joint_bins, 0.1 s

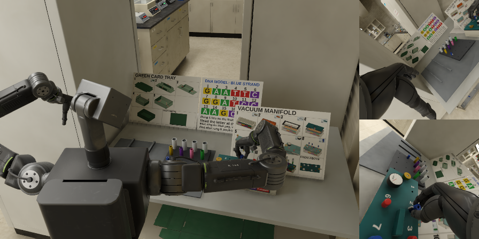R joints 53 83 -58 81 119 -61 -63, 478 -477 914, 4 -1 -100, 66 75 2, 9, tips 13 27 105, 20 49 105, 5 47 106, -8 33 53, -16 30 49. L joints 145 68 -107 126 106 -75 35, 399 206 1174, 0 0 -100, -91 42 0, 81, tips 13 10 103, 18 -89 104, 3 -90 105, -11 -90 102, -24 -88 86. Torso joints 683. Base. Camera -674 -291 1780, 86 6 -50, 5 -100 -4

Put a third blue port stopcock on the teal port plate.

128 128 128 128 128 128 128 41 128 128 128 128 129 128 128 129 128 128 128 128 128 128 128 128 128 128 128 128 128 128 255 128 128 128 128 128 128 128 128 128 128 128 128 128 128 128 128 128 128 128
